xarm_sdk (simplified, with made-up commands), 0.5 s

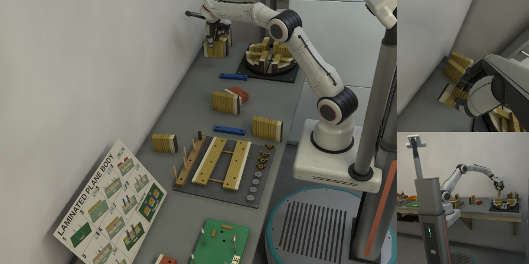R 703 -455 1012, 14 -1 -99, -3 -100 0, 21, tips 21 46 176, 34 88 178, 9 88 178, -14 58 84, -30 58 75. Base. Camera 55 1338 2164, 30 -67 -68, -94 -32 -9
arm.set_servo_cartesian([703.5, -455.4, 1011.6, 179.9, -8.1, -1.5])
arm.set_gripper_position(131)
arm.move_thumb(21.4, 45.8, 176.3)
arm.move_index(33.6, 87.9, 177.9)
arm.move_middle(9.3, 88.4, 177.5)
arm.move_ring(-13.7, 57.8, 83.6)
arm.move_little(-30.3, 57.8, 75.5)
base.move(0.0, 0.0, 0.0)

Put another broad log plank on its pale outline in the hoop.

arm.set_servo_cartesian([592.6, -511.6, 1044.7, 180.0, -8.1, -1.1])
arm.set_gripper_position(38)
arm.move_thumb(23.4, 60.8, 172.3)
arm.move_index(32.4, 80.7, 175.6)
arm.move_middle(8.8, 80.9, 174.7)
arm.move_ring(-14.6, 60.3, 79.3)
arm.move_little(-30.6, 59.5, 71.7)
base.move(0.1, 0.0, 0.0)
